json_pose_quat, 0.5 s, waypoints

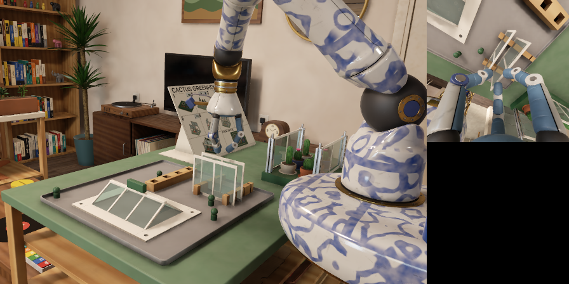R 471 -58 152, 0 0 -100, 5 -100 0, 22, tips 0 -19 146, 16 10 146, -16 10 146. Base. Camera -59 727 410, 56 -79 -25, -80 -59 6
{"arm": {"position": [0.471, -0.058, 0.152], "rotation": [0.000, 1.000, 0.027, 0.001], "gripper": 0.022, "thumb": [0.000, -0.019, 0.146], "index": [0.016, 0.010, 0.146], "middle": [-0.016, 0.010, 0.146]}, "base": [0.000, 0.000, 0.000]}

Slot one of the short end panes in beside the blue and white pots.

{"arm": {"position": [0.479, -0.045, 0.146], "rotation": [-0.002, 1.000, -0.002, 0.002], "middle": [-0.015, 0.009, 0.146]}}
